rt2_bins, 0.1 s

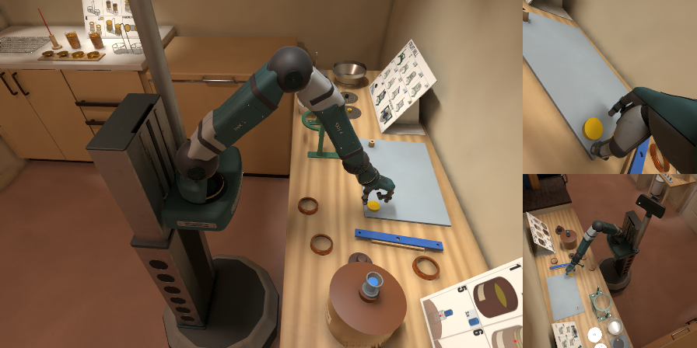R 605 122 57, 0 0 -100, 98 20 0, 39, tips 15 10 125, 15 84 125, 6 43 74. Base. Camera 316 -597 872, -10 71 -70, 99 10 -4

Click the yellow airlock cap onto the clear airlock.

0 128 129 127 128 128 129 150 128 128 128 128 128 128 128 128 128 128 128 128
